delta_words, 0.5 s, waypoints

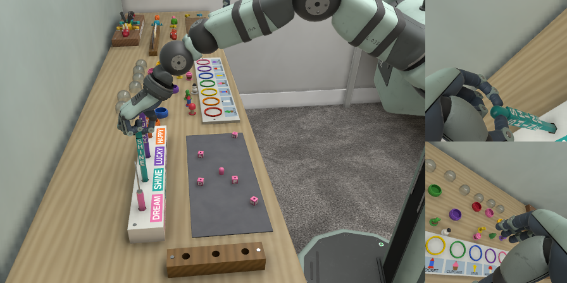R 83 269 1217, 0 100 0, -89 0 46, 81, tips 13 -10 103, 18 89 104, 3 90 105, -11 90 102. L -172 432 693, 0 100 0, 95 0 30, 3, tips 12 -27 90, 18 -49 92, 5 -38 60, -8 -35 53. Base. Camera 600, -1 54 84, 100 1 0

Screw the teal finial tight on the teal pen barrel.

R right 0 tipaway 0 L down 1 close 3t493500500i506500500m500500499r500500500 B500500499
